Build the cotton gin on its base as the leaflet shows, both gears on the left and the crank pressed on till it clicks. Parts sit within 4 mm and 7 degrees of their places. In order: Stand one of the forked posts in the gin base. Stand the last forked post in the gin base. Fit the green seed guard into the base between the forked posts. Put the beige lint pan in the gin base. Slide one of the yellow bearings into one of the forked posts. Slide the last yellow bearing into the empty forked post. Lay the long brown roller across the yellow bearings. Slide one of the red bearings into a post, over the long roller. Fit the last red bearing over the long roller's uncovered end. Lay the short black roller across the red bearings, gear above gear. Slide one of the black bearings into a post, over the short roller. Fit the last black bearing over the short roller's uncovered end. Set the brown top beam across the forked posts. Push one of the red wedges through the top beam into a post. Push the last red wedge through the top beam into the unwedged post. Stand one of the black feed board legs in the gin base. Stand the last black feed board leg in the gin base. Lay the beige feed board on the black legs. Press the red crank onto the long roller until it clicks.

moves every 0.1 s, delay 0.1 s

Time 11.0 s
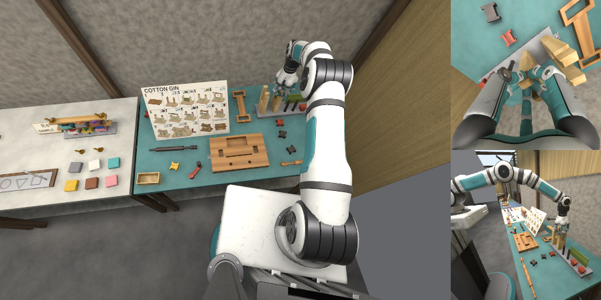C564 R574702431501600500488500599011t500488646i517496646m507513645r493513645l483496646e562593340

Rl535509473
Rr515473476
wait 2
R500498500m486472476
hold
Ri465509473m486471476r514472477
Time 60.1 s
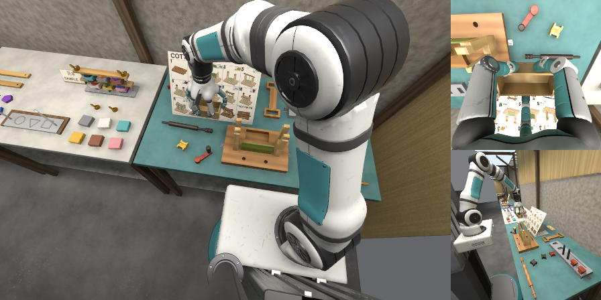C564 R486652369499600501458499591075t500466646i532490646m537553646r478531646l440481646e529538293

R563485502500499499500t500510496i490510495l520509497
R564487500
R564490498500499500500
R564496495
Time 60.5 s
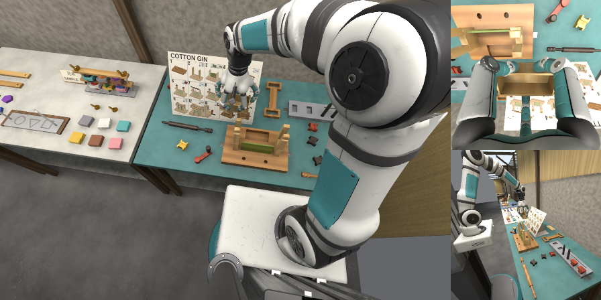C564 R513646370499600501457499590075t500466646i532490646m537553646r478531646l440481646e541533286

R561502494501499499500
R548513494
R533527495
R517544497
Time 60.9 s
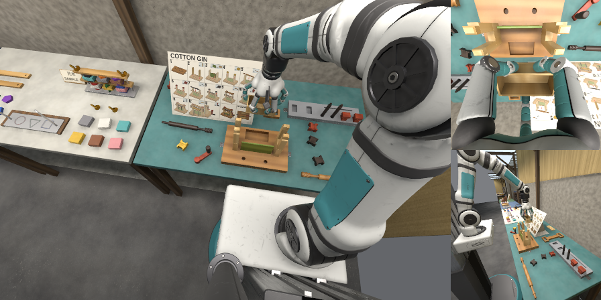C564 R536650368499600502455498590075t500466646i532490646m537553646r478531646l440481646e547531282

R505556499t499509497i490511496m487482498l520510498
R501562499
R500562499
R501556499
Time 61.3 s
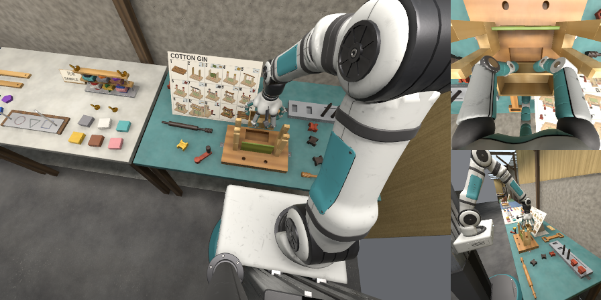C564 R539675367500600501455499589075t500466646i533490646m537553646r478531646l440481646e547536295

R501547499
R501531498
R500517498
R500507499
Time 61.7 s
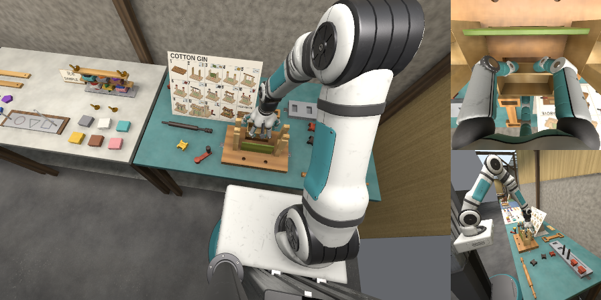C564 R539693367500600501455499590075t500466646i533490646m537553646r478531646l440481646e546545309

R501502499
hold
R501499499
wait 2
R501502500496499503500
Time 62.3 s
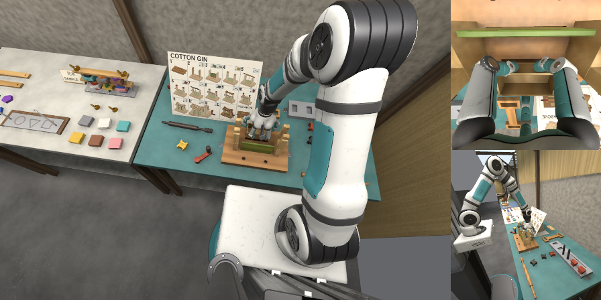C564 R539695367500600502455498590075t500466646i533490646m537553646r478531646l440481646e545547311

R501504501492499505500
R502505501493499504500
R501504500497499503500
R501503499t499508497i491510495r511483492l520511497
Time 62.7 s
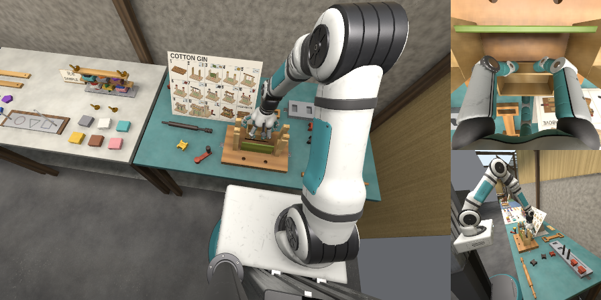C564 R539697367495600493454504589075t500466646i533490646m537553646r478531646l440481646e547550315

R502501499
R503500500500500500500
R502500500
R501501500501500499500
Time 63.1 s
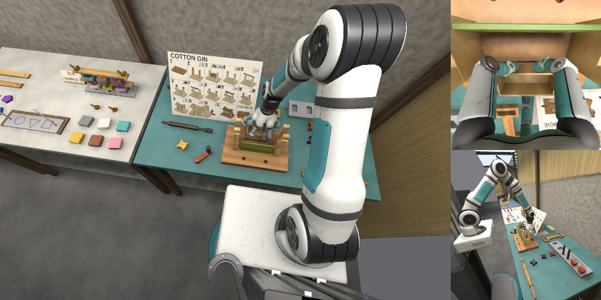C564 R540698368493600493454504589075t500466646i533490646m538552646r478531646l440482646e548551316

R500501499502500498500
R500502498503500498500
R500502497504500498500
R499502497504500497500
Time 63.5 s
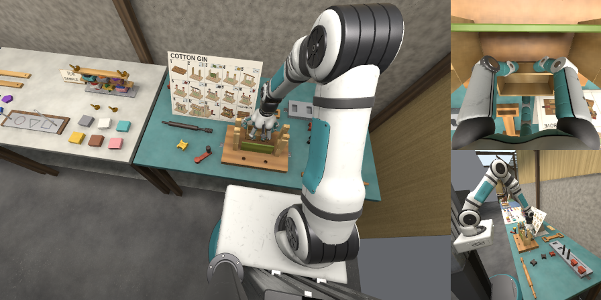C564 R540699368496600496454502589075t500466646i533490646m538553646r478531646l440482646e547551316

R499502496504500497500
R499501497
hold
hold
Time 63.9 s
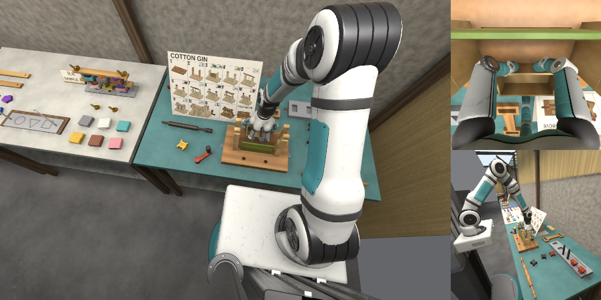C564 R539700367499600500454499589075t500466646i533490646m538552646r478531646l440482646e545550315

R501503499
R501507499
R501508499
R501507499
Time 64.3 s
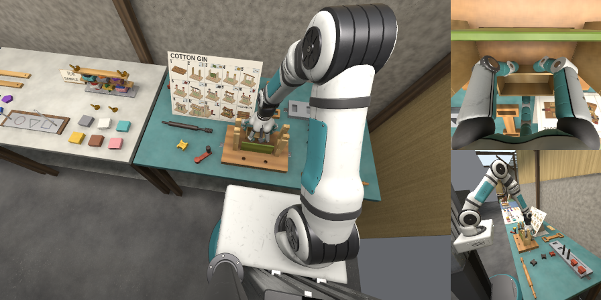C564 R539703367499600500454500589075t500466646i533490646m538553646r478531646l440482646e545551316

hold
R501500499
Rt499508498i491510496m485483498l519510498
hold
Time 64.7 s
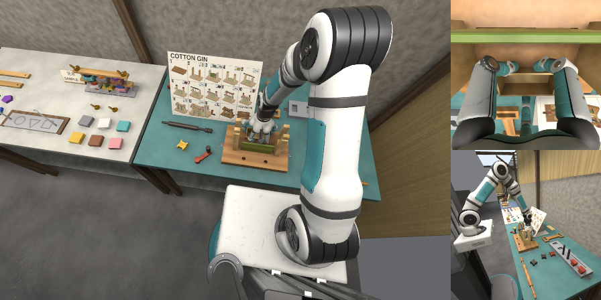C564 R539704367499600500454500589075t500466646i533490646m538552646r478531646l440482646e545552318

Rt500492500i504499500m504505500r498503500l493498500
Rt500494499m505506499r497504500
Ri503499499m505506499r497505500l492498499
Rt500492500i504499499m505506499r496505501l492497499
Rt500490501i505498501m502503501r496505501l495498500
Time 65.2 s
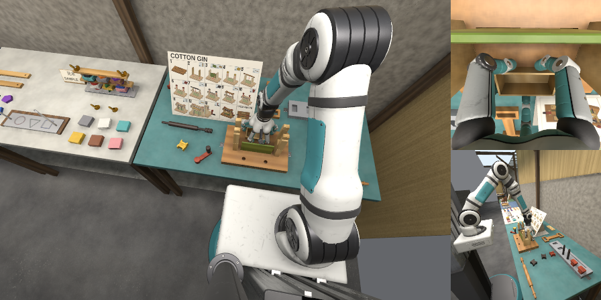C564 R539704367499600500454500589085t500460646i536489646m541557646r476534646l435480646e545552318

Rt500491501i507498501m501501501r496505500l498498500
Ri507498501m500501501r496504500l499498501
Ri506498500m501502500r497504499
Rt500499500i506498500r497503500l499499501
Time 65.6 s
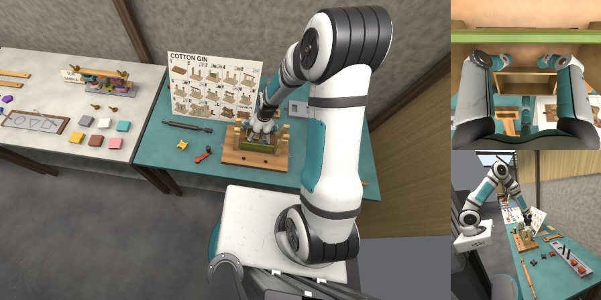C564 R539704367499600500454500589099t500450647i542487646m544560646r471540647l430478646e545552318

Ri506498500m502502500l498499500
Ri505498500l497499500
hold
hold
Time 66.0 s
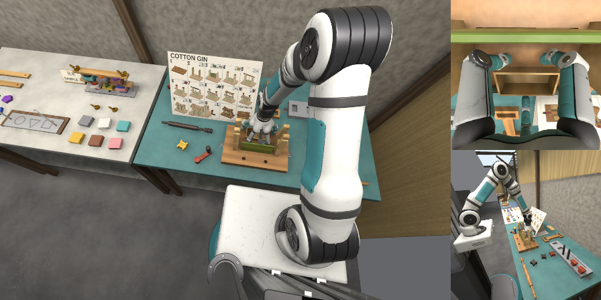C564 R539704367499600500454500589104t500450647i549484646m546563646r469542647l428477647e545552318

R500488499t500502500i498500500m499498500r501499500l502501500
R500475499t500505500i494502500m496495500r503496500l506502500
R501458499t500508500i491503500m494493500r505493500l509503500
R501444498t500510500i490504500m493491500r507491500l510503500
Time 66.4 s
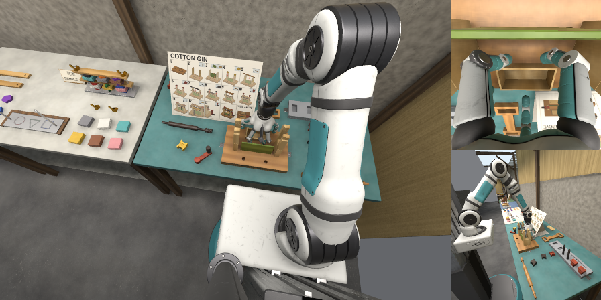C564 R539699367499600500454499589101t500451647i548484646m545561646r469542647l429477647e545549314

R501437499t500505500i494502500m493491500r507491500l511503500
R501437499t500505500i495502500m493491500r503496500l511504500
R500437499i496501500m493491500r502497500l511504500
R497438499500502500500m493490500l511504500
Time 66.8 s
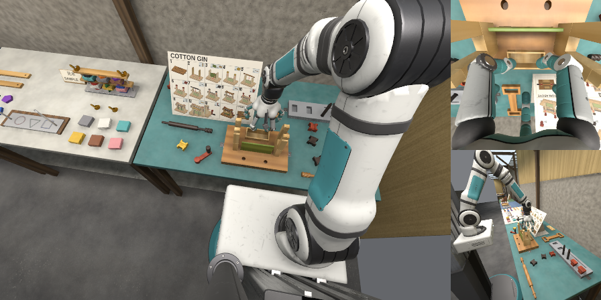C564 R539676367499600501454499589081t500460647i540487646m538552646r476533647l439480646e547537296

R486446498499512500500m493490500l511504500
R473457497499523500500m493490500r501499500l511504500
R462474496499531500500m493490500l511503500
R456488495500536500500i499500500m498496500r501499500l504501500
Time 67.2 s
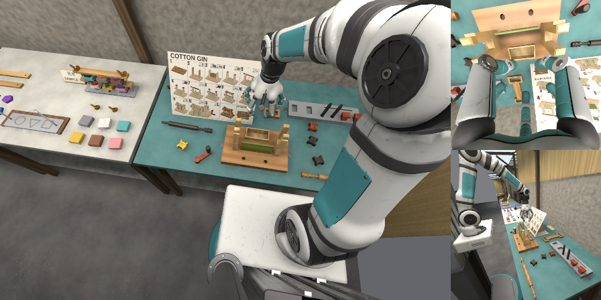C564 R532649367500600500471499596067t500462647i536488646m528540646r477531647l454485647e547531282

R454498495500538500500t500505499i493502498m498497499r504494498l504501499
R454503495500539501500t500499500i500500501m499499500r500501500l501500500
R455508494500539501500t500499500i501500500m497497500r499501500l504501500
R454512494500540501500i503499501
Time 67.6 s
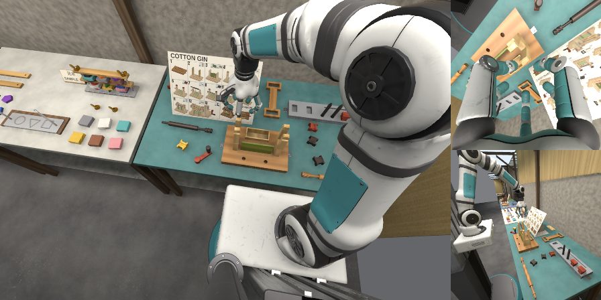C564 R512647365500600500528500596059t500464646i533489646m525534646r480528646l460487646e542531283

R452516494500540501500t500499500i502499500m499498500r499502500
R452519494500540501500i501500500m499498500r500501500l502501500
R453522494500541501500
R452526494500541501500
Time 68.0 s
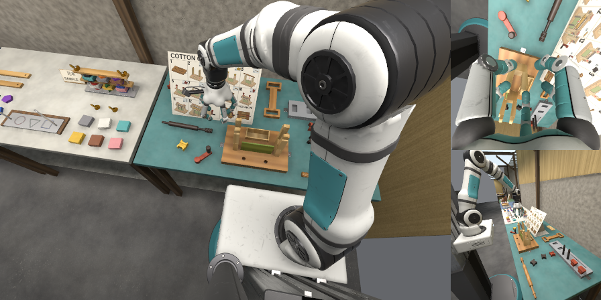C564 R491654362501600500578500563061t500462646i536488647m523532646r478531646l463488646e533535289

R451529494500541500500
R452534494500541500500
R453538494501540501500
R458542495501536501500
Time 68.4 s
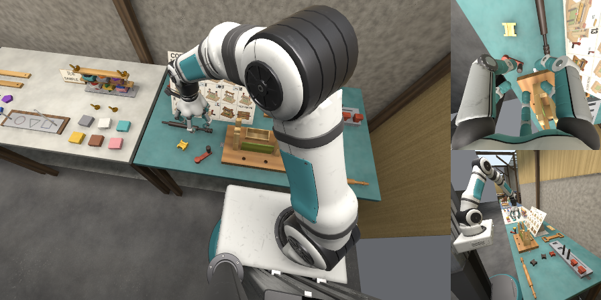C564 R469668360501600499600499505060t500462646i536488647m522531646r478531646l464488646e519544297

R464545495501532501500
R474544496500524501500
R483539498500515501500
R492529499501508501500
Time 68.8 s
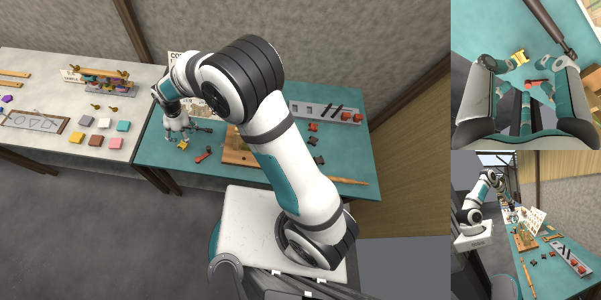C564 R453688358501600499591499459060t500462646i536488647m522531646r478531646l464488646e506557304

R499518498
R501507499
R501502499
hold
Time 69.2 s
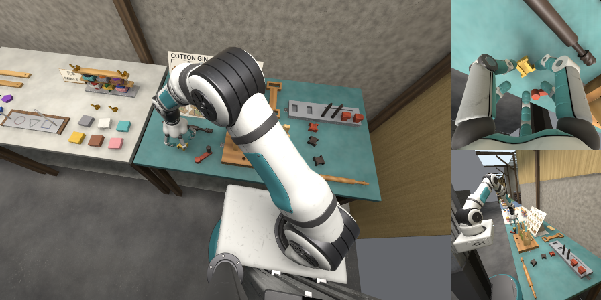C564 R450697358500600500588500452060t500462646i536488647m522531646r478531646l464488646e502563307

hold
hold
R500508498
R500518496
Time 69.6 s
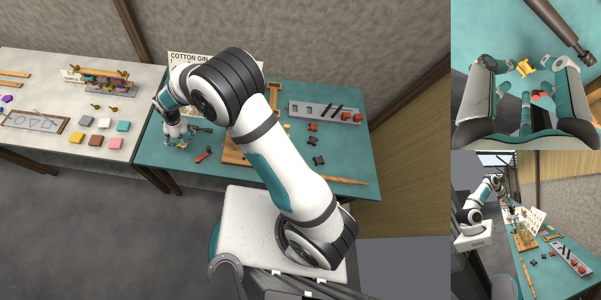C564 R450697358500600500588500452060t500462646i536488647m522531646r478531646l464488646e502563307

R500525496
R500526498
R501520498
R501512499
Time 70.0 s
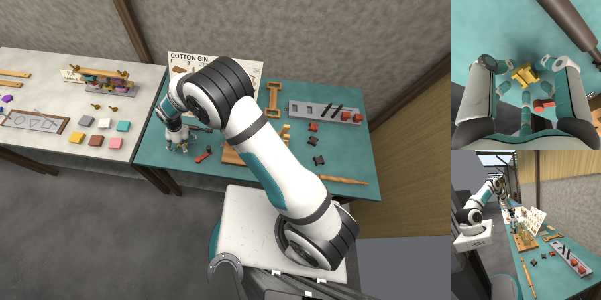C564 R450709357500600500588499452060t500462646i536488647m522531646r478531646l464488646e499569309

R501504499
hold
hold
hold
R501499499t500505501i505498500m498497501r502497501l494498500
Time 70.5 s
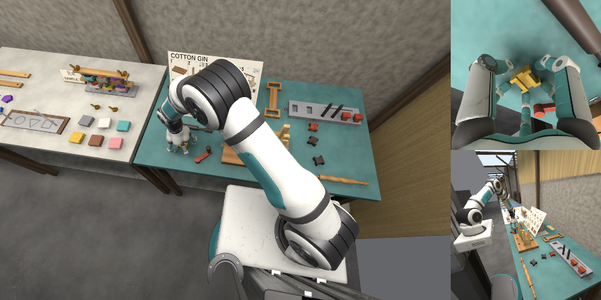C564 R450711357500600500588500452060t500462646i536488647m522531646r478531646l464488646e498571310

Rt500505502
Rt500505502i506498501m498497501r502497501l494498501
Rt500507500i506498501m498497501r502496501l494498501
Rt500509498i506498500m497496500r502496500l494498500
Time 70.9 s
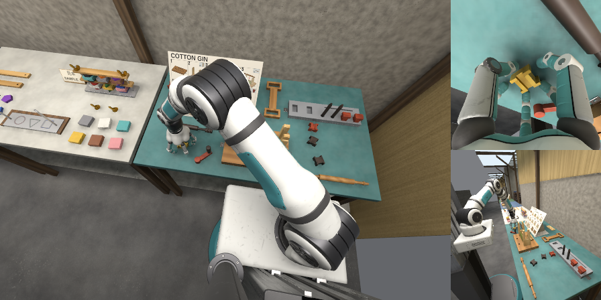C564 R450711357500600500588500452052t500467648i541487647m520528647r480528647l458486647e498571310

Ri505498500m497496500r503495500l495498500
Ri505498499m497495499r504495499l495498499
Rt500503500i505498500m497495499l496499500
Rt500504500m496495499r504494498
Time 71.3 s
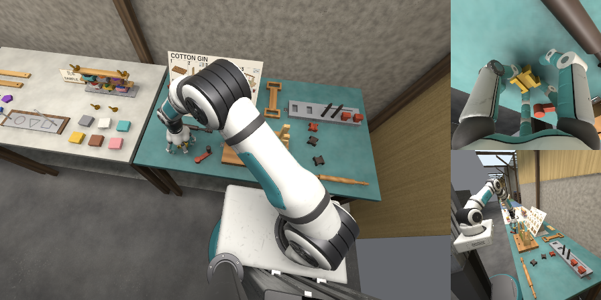C564 R450711357500600500588500452042t500474647i548484647m518525648r483524648l452484647e498571310

Rt500506499m496494498r505493497
Rt500508498m496494498r504493497
Rt500509497m496493497r504493497
R501498499t500511495m497493497r503492497
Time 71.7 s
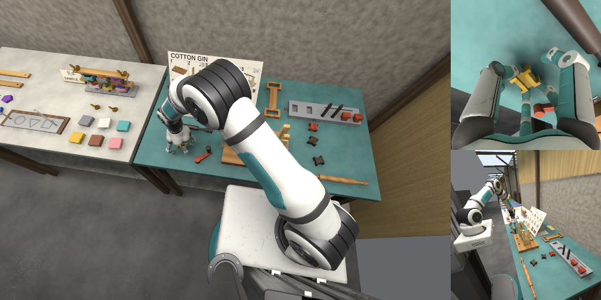C564 R450711357500600500588500452039t500474648i550483647m516523647r484523647l450484647e498571310

R501491499t500511494m497492497
R501482499
R501473499
R501469499
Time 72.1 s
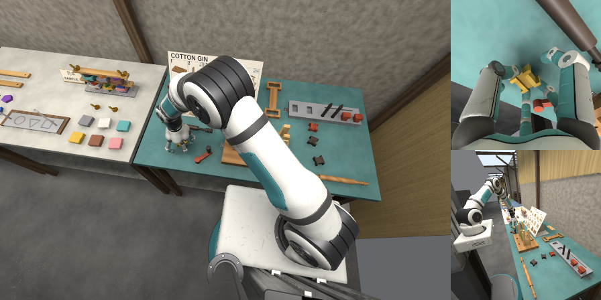C564 R450706357500600500588500452038t500475647i550483647m516523647r484523647l450484647e499568309

R500474499
R500484499
R501493499
R501497499
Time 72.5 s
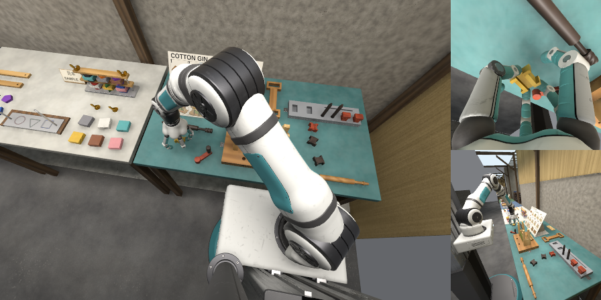C564 R450697357500600500588500452038t500475647i550483647m516523647r484523647l450484647e502562306

hold
hold
R504489499
R509478499500499500500
R522466499500497500500
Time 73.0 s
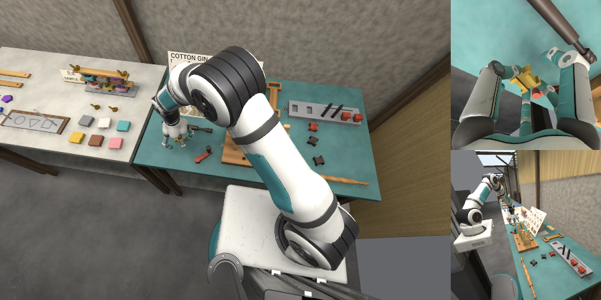C564 R451695357500600500588500452038t500475647i550483647m516523647r484523647l450484647e503561305

R534458499500495500500
R542455499500494500500
R545457499500493500500
R547460499500493500500
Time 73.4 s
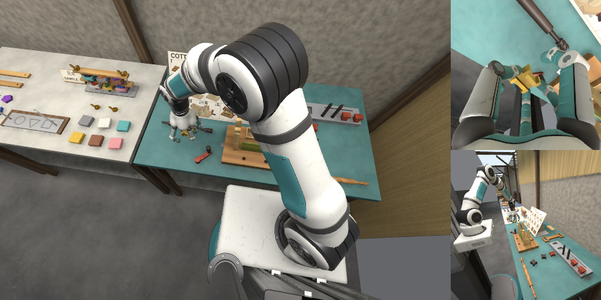C564 R464678357500600500591500458038t500475647i550483647m516523647r484523647l450484647e514548299

R550462499500493500500
R552465500500493499500
R553467499500492499500
R554472499500492500500
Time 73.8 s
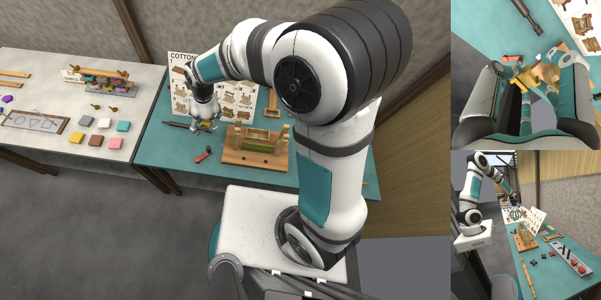C564 R485662358499600501595501469038t500475647i550483647m516523647r484523647l450484647e530536289

R555478499500492500500
R548492500500493499500
R537505500500494499500
R522511500
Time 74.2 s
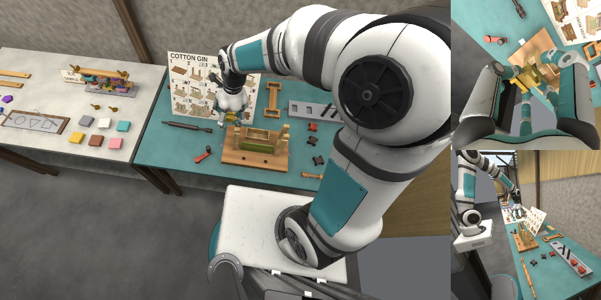C564 R507653358498600501598502480038t500475647i550483647m516523647r484523647l450484647e541531281

R509510499
R503507499
hold
R501500499
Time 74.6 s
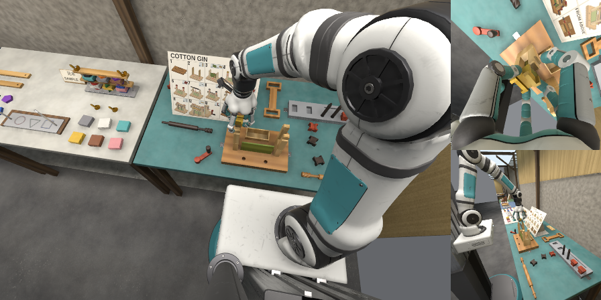C564 R513657357499600501599501483038t500475647i550483647m516523647r484523647l450484647e542531282

hold
hold
R501504499500499500500
R501508500500498499500
R501509500
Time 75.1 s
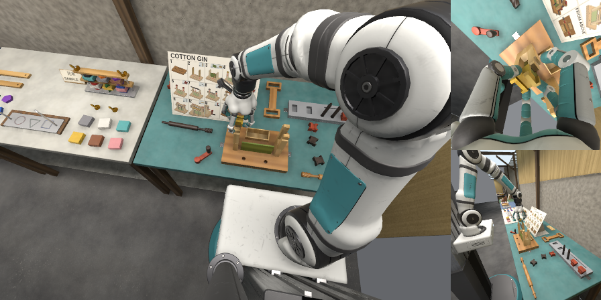C564 R513659358499600501599501483038t500475647i550483647m516523647r484523647l450484647e542532283

R501509499
R501514498
R501519499
R501524499
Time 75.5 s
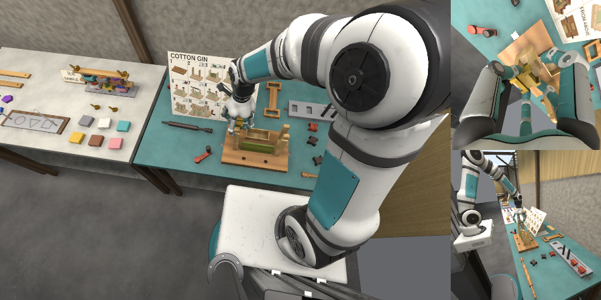C564 R513664358500600500599500485038t500475647i550483647m516523647r484523647l450484647e540533286

R501526499
R501526499
R501525499
R501524499
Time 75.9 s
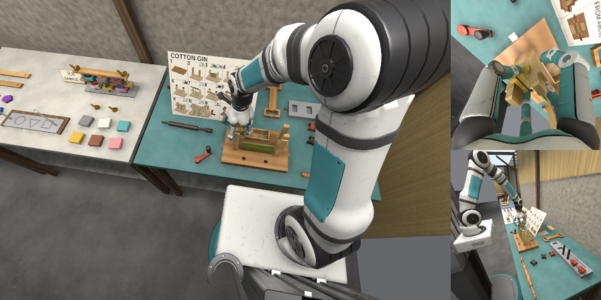C564 R514675358500600500599500485038t500475647i550483647m516523647r484523647l450484647e537537294

R501522499
R501516499
R501509498
R501503498
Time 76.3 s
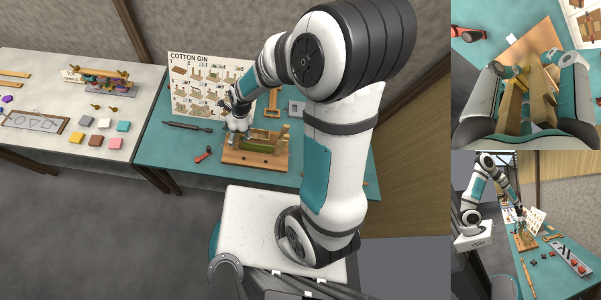C564 R514685358500600500599500485038t500475647i550483647m516523647r484523647l450484647e535541300

R501500499
hold
hold
Rt500495499i502500499m502503499r498503499l498499499
Rl498499500
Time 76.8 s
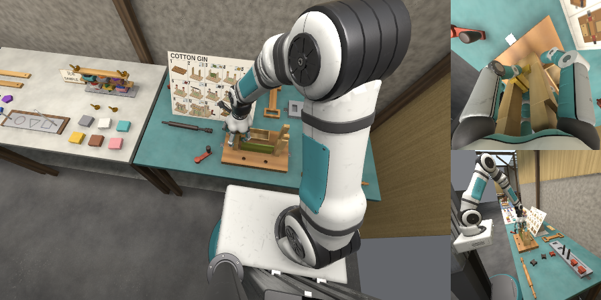C564 R514686358500600500599500485038t500475647i550483647m516523647r484523647l450484647e535541301

Ri502500500
Rt500494499m503504500r498503499
Rt500496500m503504500r497504500
Rt500498501m503504500r497504500
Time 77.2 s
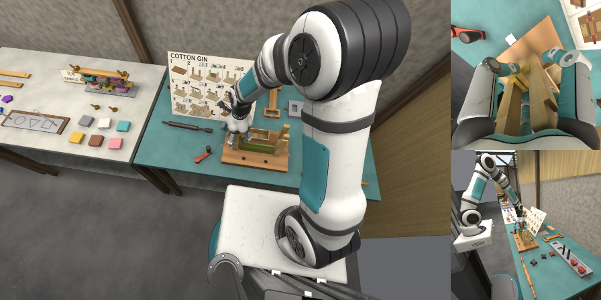C564 R514686358500600501599500485048t500468645i553483647m518527646r482526646l448483647e535541301

Rm504504500r496504501
Rm504504500r496504500
Rm504504500r496504500
Rm504504500r497504500
